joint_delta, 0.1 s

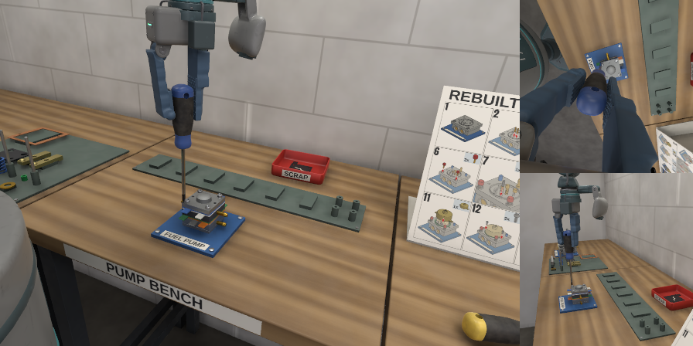R joints 19 13 126 1 42 104, 412 -130 217, -1 2 -100, 83 -56 -2, 31. Torso joints 291. Base. Camera -52 -417 372, 85 30 -43, 36 -93 7

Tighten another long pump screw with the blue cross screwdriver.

R513499504501490790492 B500500500
